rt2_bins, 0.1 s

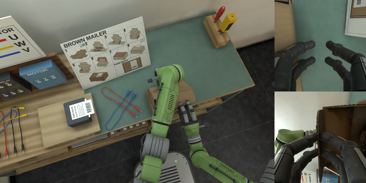R 431 -112 169, 99 0 15, 15 1 -99, 0, tips 18 -8 146, 18 4 145, -18 4 144, -18 -8 146. L 621 -64 83, 34 1 -94, 94 2 34, 19, tips 18 18 147, 18 -17 146, -18 -17 146, -18 18 147. Base. Camera 259 161 1092, 30 -8 -95, -26 -97 0

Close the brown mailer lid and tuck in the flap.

0 130 128 123 128 120 129 255 128 128 128 128 128 128 128 128 128 128 128 128 128 128 128 128 128 128 214 128 128 128 128 128 128 128 128 128 128 128 128 128 128 128
